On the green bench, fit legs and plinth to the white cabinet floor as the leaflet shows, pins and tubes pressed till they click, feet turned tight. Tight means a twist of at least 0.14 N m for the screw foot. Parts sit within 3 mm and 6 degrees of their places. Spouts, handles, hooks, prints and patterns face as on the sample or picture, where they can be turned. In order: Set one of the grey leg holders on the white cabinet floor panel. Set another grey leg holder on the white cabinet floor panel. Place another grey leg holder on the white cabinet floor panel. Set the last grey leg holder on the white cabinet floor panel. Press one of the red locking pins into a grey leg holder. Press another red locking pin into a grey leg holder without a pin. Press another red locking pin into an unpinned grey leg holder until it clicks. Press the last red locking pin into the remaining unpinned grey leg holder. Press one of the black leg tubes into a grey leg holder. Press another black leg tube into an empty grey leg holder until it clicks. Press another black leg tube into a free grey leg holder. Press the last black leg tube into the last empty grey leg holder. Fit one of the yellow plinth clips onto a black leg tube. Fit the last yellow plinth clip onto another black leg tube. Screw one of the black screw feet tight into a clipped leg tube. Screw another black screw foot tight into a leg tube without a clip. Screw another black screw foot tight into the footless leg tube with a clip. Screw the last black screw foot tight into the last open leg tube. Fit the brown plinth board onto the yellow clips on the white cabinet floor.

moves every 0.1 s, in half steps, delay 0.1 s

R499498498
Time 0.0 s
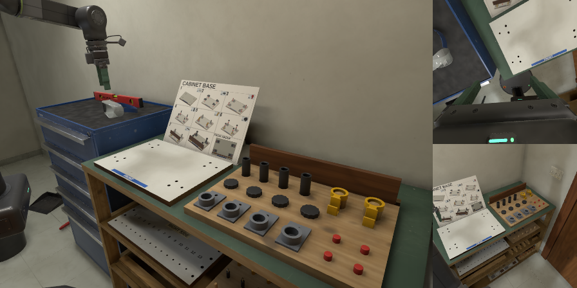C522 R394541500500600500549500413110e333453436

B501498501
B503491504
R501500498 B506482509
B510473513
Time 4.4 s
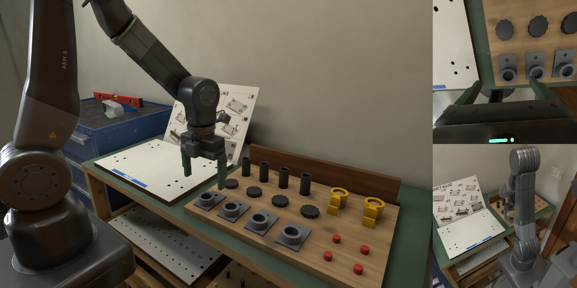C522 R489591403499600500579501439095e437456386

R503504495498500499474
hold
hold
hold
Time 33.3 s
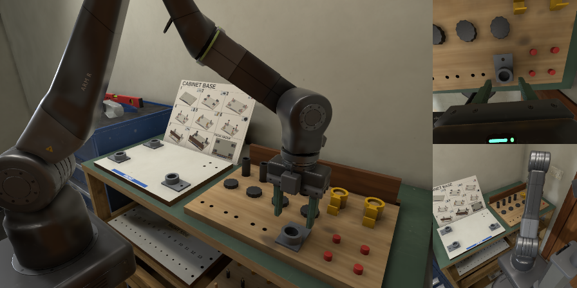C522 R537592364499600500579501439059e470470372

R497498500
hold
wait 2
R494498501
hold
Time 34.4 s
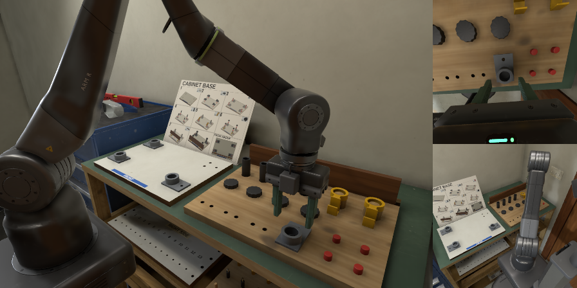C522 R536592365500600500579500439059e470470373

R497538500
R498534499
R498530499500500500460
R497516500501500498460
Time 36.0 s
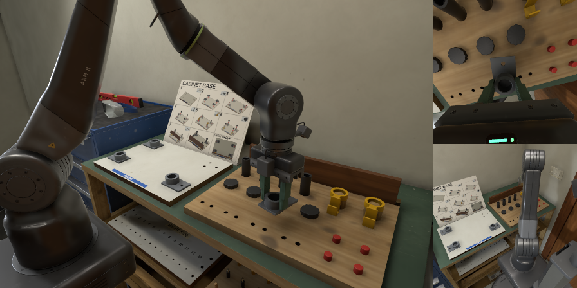C522 R528591382500600500559500419043e464467379

R443488614502552501500
R441488613502552501500
R441488613502552501500
R443488614503554500500
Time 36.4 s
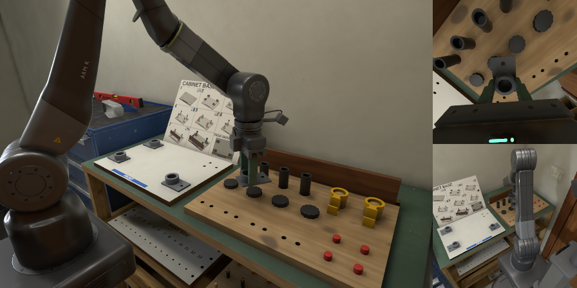C522 R516588407500600499523499403043e454464389

R443488614503554500500
R444488612502552501500
R444488612502552501500
R443488614500554500500
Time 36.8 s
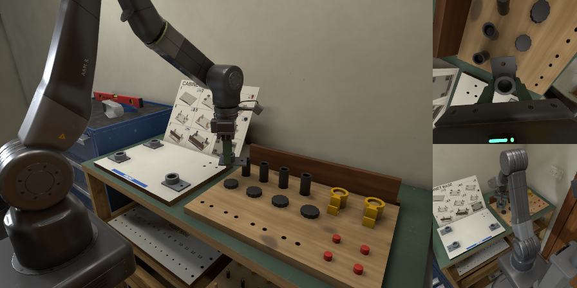C522 R503586432500600500483500401043e446463398

R441490613500554500500
R444496610502552501500
R451504600503546500500
R466518572503534500500
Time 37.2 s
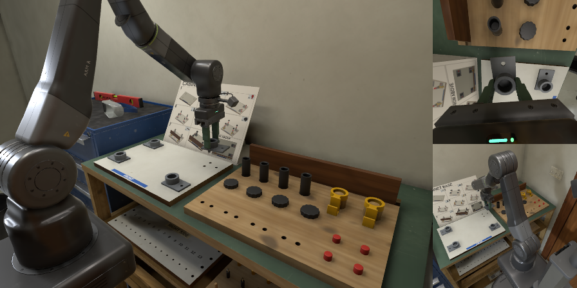C522 R491585456500600499446499416043e440465408

R481526540502520501500
R491518516
hold
hold
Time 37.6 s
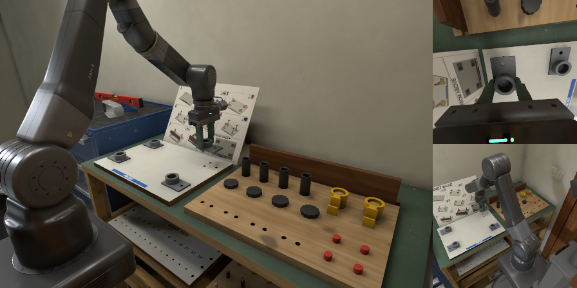C522 R487589465500600500436500423043e439468416

hold
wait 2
R502500497
hold
hold
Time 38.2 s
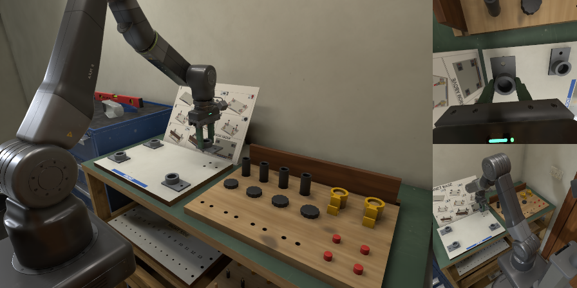C522 R487589464500600500436500423043e439468416

R500498497
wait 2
R498518499
R498538499
R498550499
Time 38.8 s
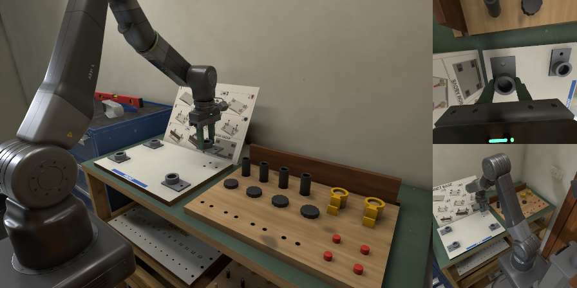C522 R488590464500600500436500423043e440469416

R500548497
R498536496
R500524497
R498518499
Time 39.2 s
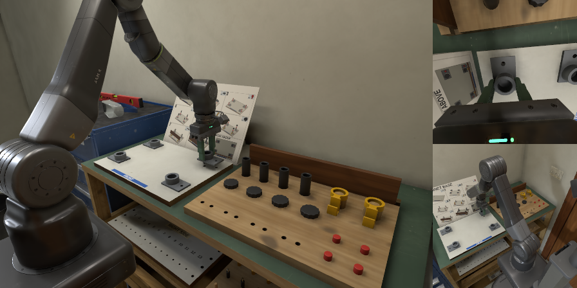C522 R488601464500600500436500423043e443473421

R498518499
R498520499
R500522497
R500520497
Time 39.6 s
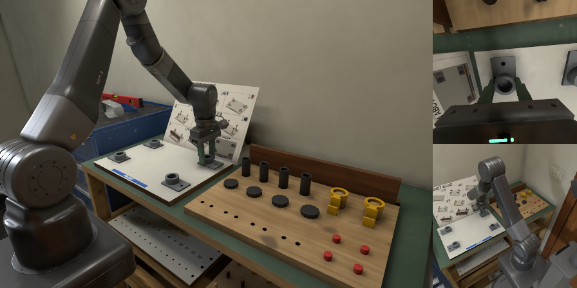C522 R487604464500600500436500423043e444475423

hold
hold
R500506497
R500500497500500500516
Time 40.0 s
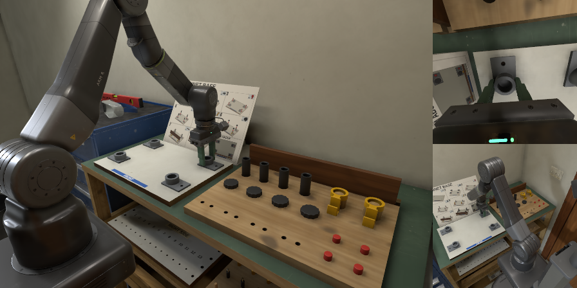C522 R488605464500600500436500423043e444476424

hold
hold
hold
R498494499
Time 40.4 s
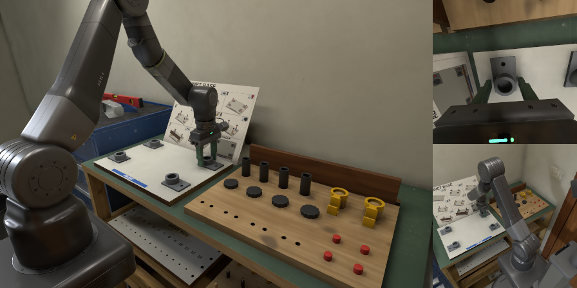C522 R488606464500600500436500423059e444476424

R498478499
R501458496501500498470
R508432486501496498500
R518418471500488500500
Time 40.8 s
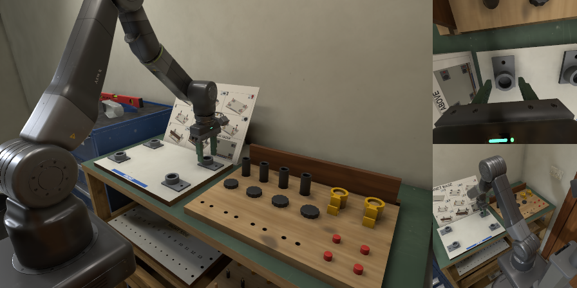C522 R488599464500600500436500423059e443473421

R538434444500474500500
R558460419499464502500
R568484406499458502500
R570500402498456499500
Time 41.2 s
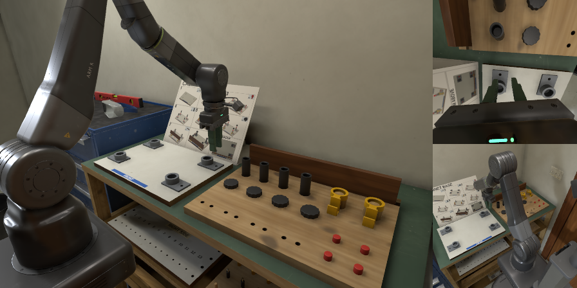C522 R496587453500600500451500413029e443466409

R568504401500456497500
R568504401500456500500
R568506401500456500500
R569506404498454499500
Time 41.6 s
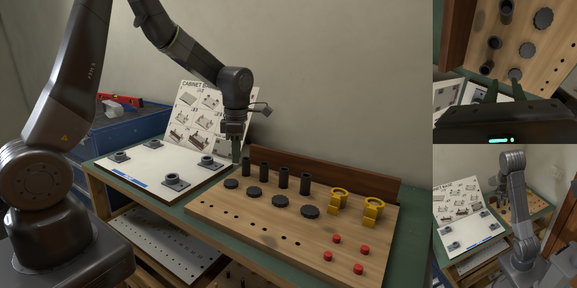C522 R511588431500600501482501402029e451466401

R569504404498454499500
R567506403498456499500
R567506403500456497500
R567504403500456497500
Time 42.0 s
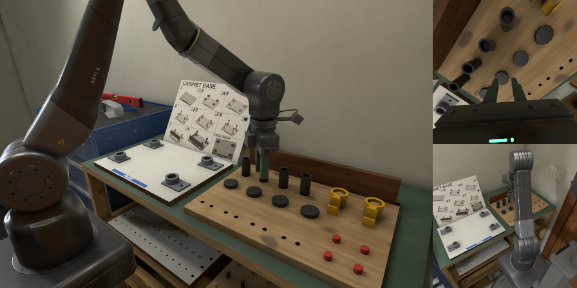C522 R529590407500600500520501402029e461468393

R567504403498456499500
R567504403498456499500
R569506404498454499500
R566506405498456499500
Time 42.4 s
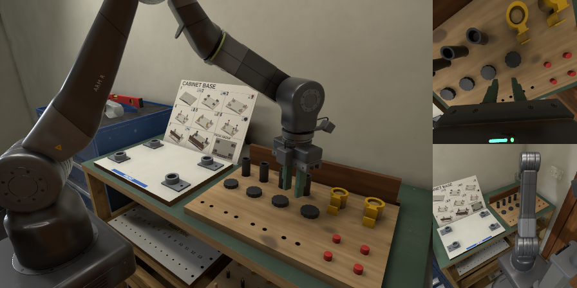C522 R544591386500600500552500414029e471473384

R564506408500458500500
R558510416500460500500
R543514437498470499500
R525516461498482499500
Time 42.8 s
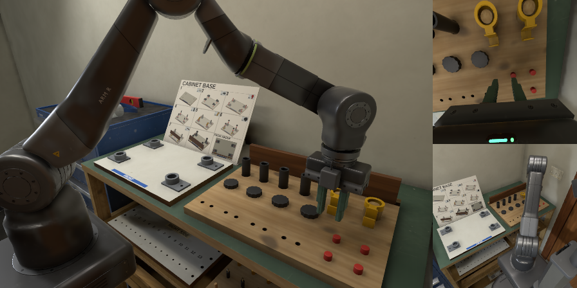C522 R558593366499600501575501434029e482480374

R509510484
R501502496500498497500
R497498500
hold
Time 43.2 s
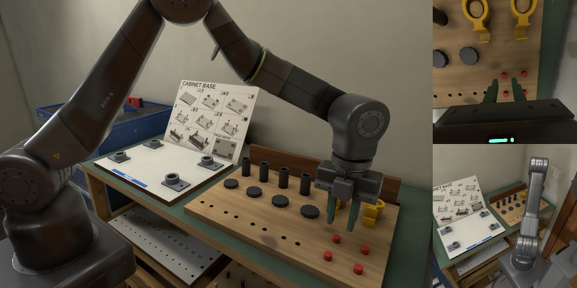C522 R561595363500600500579500439029e485483372

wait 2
R496498502
hold
R496496502
hold
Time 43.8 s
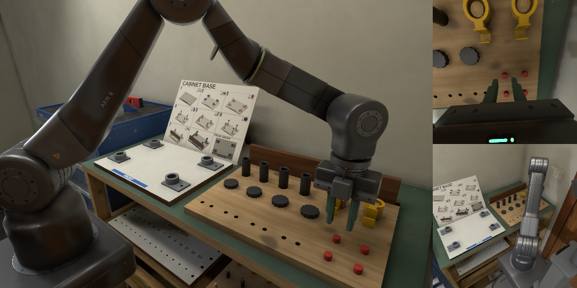C522 R561595363500600500579500439029e485483372

hold
hold
R498520499
R497542498
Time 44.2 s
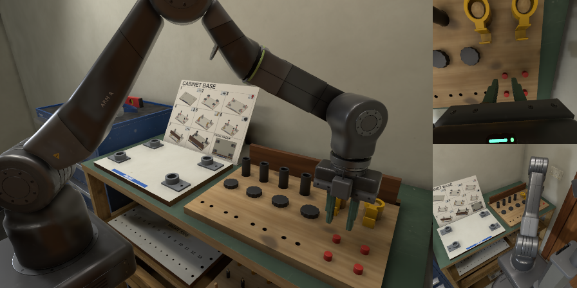C522 R561596363501600500579500439029e485483372

R496548499
R497540500500500500471
R497522500
hold
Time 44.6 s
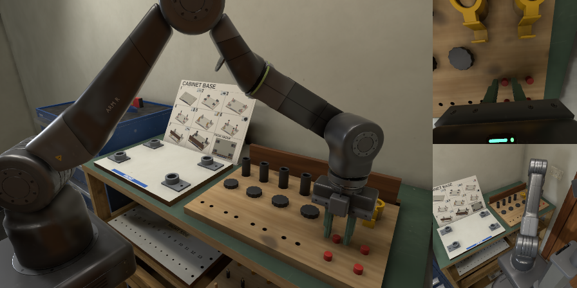C522 R561606363500600500579500439029e489487373

hold
hold
hold
R497494500
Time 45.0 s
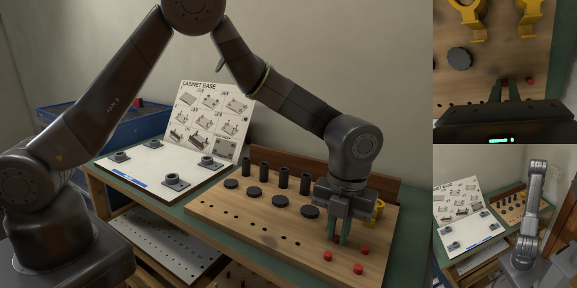C522 R561606363500600500579500439014e489488373

R497478500
R492460504500498500500
R464452526500492500500
R431456549500482500500
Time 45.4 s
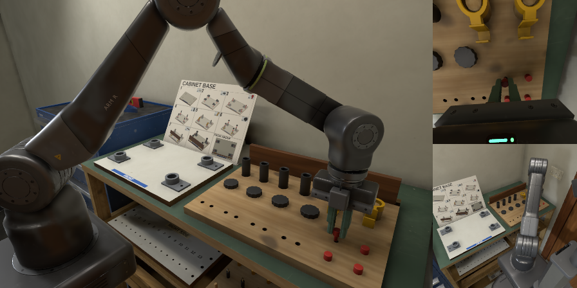C522 R560601364500600500579500439014e487485373

R409470565500476500500
R402484572500474500500
R399492575500474500500
R398494574502474501500
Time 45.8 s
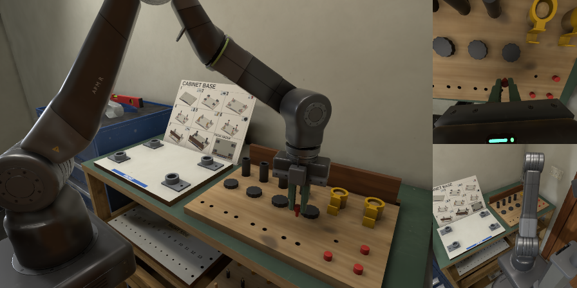C522 R540595379501600500589499455014e474473379

R398496574502474501500
R399496575502474501500
R399494575500474500500
R398494574500474500500
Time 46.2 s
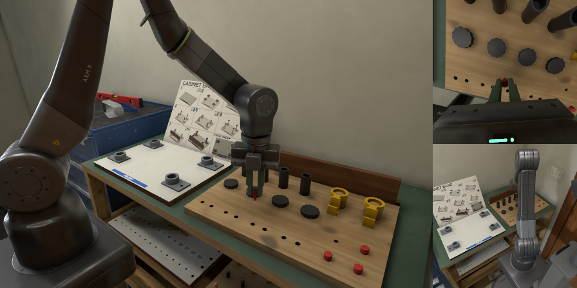C522 R518594396501600500596500474014e459466386

R398494574500472503500
R399494575500472503500
R399496575502474501500
R399496575502474501500
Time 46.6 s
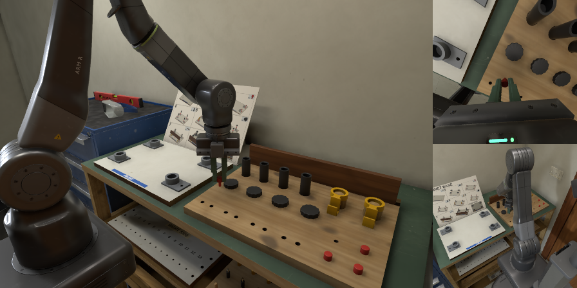C522 R496593412500600500600500494014e445461392

R399494575500474500500
R399494575500474500500
R399496575502474501500
R401496577502474501500
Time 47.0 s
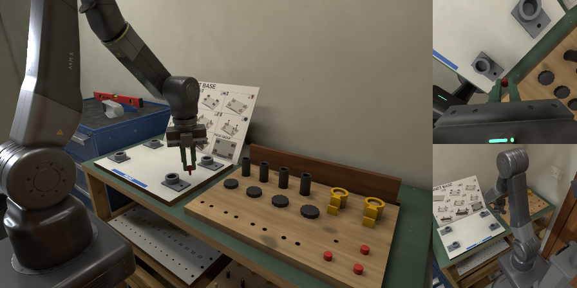C522 R476592427501600499599499512014e432458396

R401494577502474501500
R398494577500472503500
R398496577500472503500
R401496577502474501500
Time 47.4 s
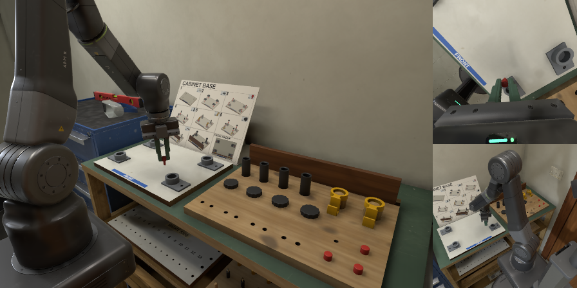C522 R451591445501600499594500535014e421457401

R401496577502474501500
R400494578502474501500
R400494578502474501500
R401496577500474503500
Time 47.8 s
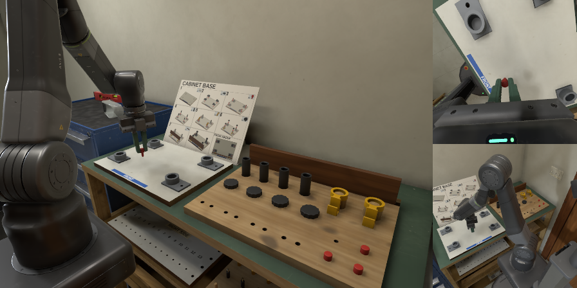C522 R429590462501600500585499553014e411459407

R401496577500474503500
R401496577500472500500
R404502576500474500500
R411512569502476501500
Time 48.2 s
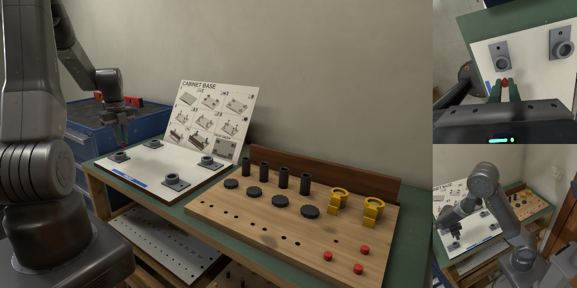C522 R407590479501600500572500569014e401463415

R439522547502484501500
R467526526502492501500
R489518509500496503500
R499506502
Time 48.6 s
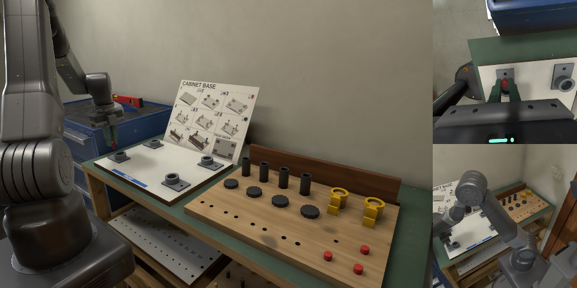C522 R395595488501600500565500576014e394469423

hold
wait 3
R502500497
R503500495
hold
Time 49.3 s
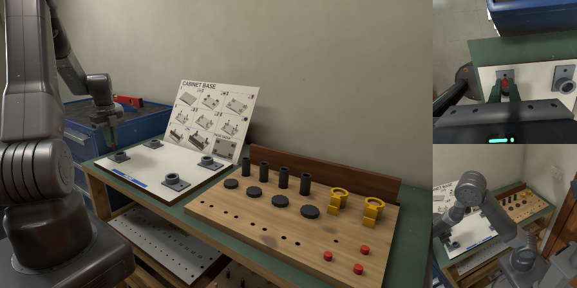C522 R395595488500600500564500577014e394469424

hold
hold
R501510498
R500522500
R500524500
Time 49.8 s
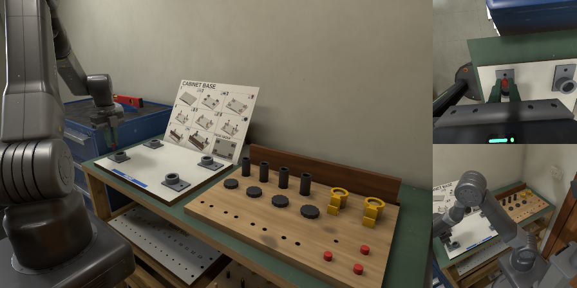C522 R396596488500600500564500577014e394470425

R501520498
R501518496
R500518497
R500522500
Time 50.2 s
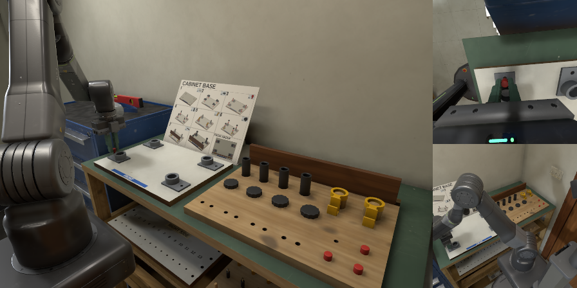C522 R396601488500600500564500577014e393472428

R501524498
R501524498
R501526498
R501520498
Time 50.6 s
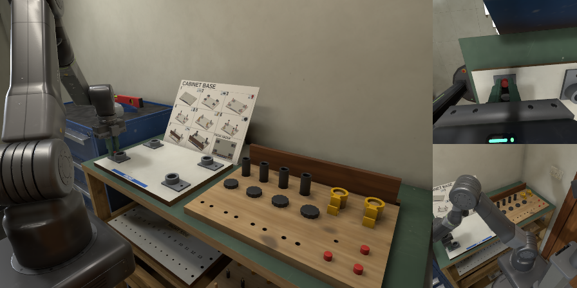C522 R395605488500600500564500577014e393474430

R501516498
R501506498
R501496498
R501492498
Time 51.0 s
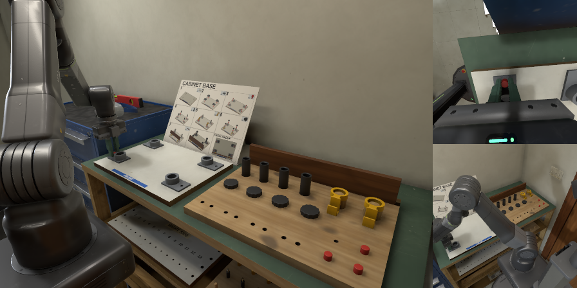C522 R395605488500600500564500577014e392474430

hold
hold
R501492498501500498515
hold
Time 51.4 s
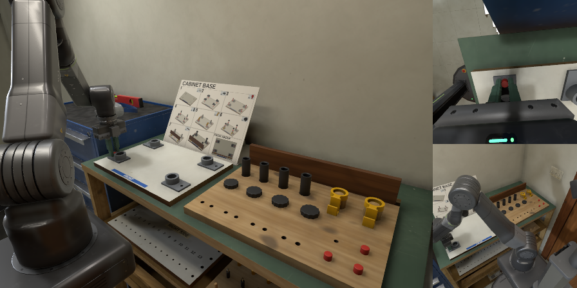C522 R395605488500600500564500577014e393474430

hold
hold
hold
hold
R500488497
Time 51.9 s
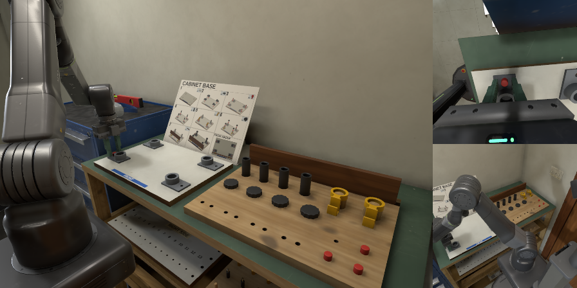C522 R396604488501600500564500577029e393473430

R501468496
R518454481502504501500
R547448458500514500500
R573458436500520500500
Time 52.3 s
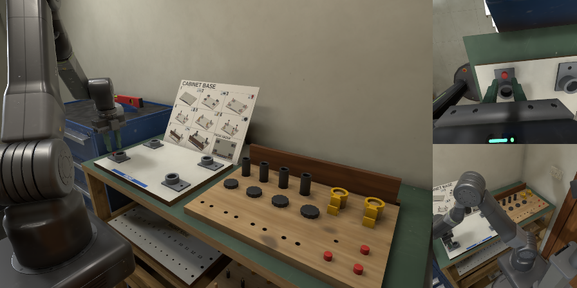C522 R398597485500600500566499575029e394470425

R586478424500524500500
R591494418500526500500
R592500416500526500500
R594500417500526500500
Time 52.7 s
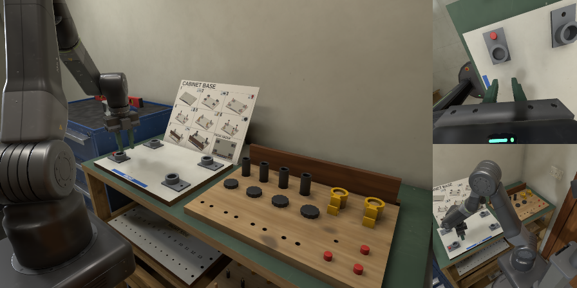C522 R417593469500600501579500561029e404462414

R595500415498526499500
R595502416498526499500
R594502417498526499500
R594502417498528499500
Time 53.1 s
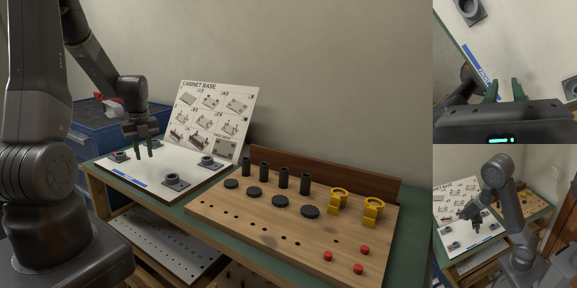C522 R435593453500600500589500546029e413458405

R594500417500526500500
R594500417500526500500
R594500417500526497500
R595502418500526497500
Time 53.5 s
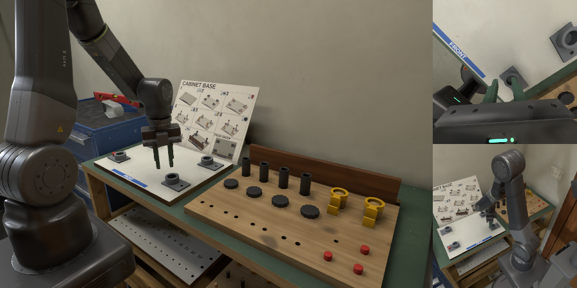C522 R458594432499600501597501525029e423457398

R595502418498526499500
R595502418498526499500
R595500418498526499500
R595500418498526499500
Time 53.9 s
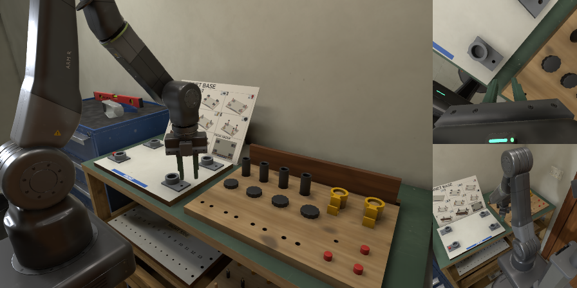C522 R476594417499600501600501507029e433457393

R597502417498526499500
R597502417498526499500
R594502417498526499500
R594500417498528499500
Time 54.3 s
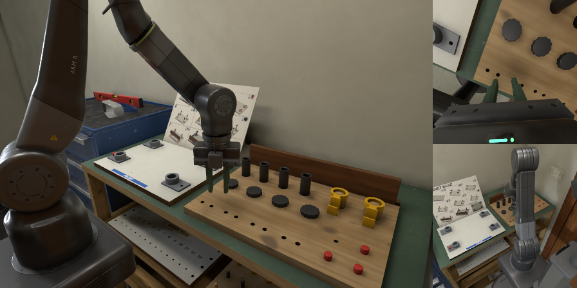C522 R500594396499600501599501485029e446460387

R595500418498526499500
R595500418497526498500
R595502418498526499500
R595502418498526499500
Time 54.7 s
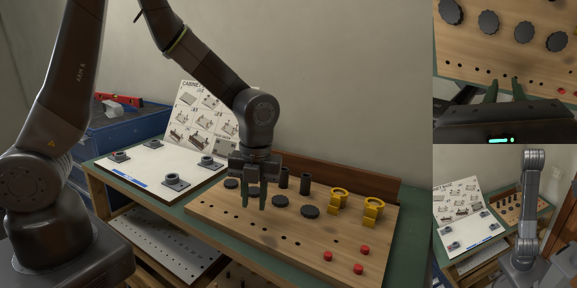C522 R520595378499600500594501465029e459464380

R594500417498526499500
R591500420500526497500
R588500422500526497500
R574500435498522499500
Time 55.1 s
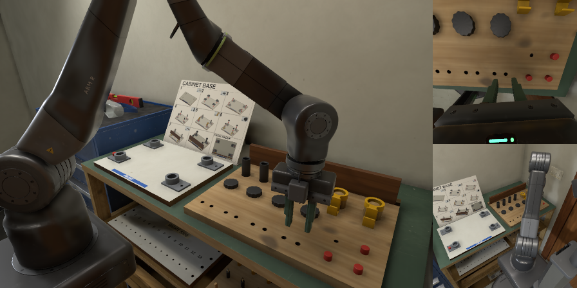C522 R541595360500600501585501447029e473472371

R553500454498516499500
R529498474498508499500
R510498490
hold
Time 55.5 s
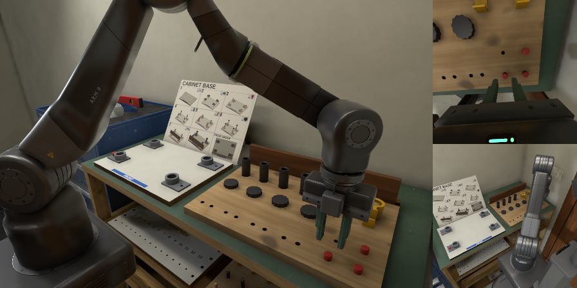C522 R552595351500600500579500439029e481478366

hold
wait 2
R496498502
R493498503
hold
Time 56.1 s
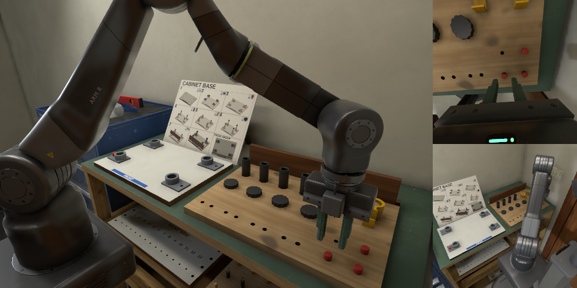C522 R551595351500600500579500439029e481478366

hold
hold
R498520499
R500540500
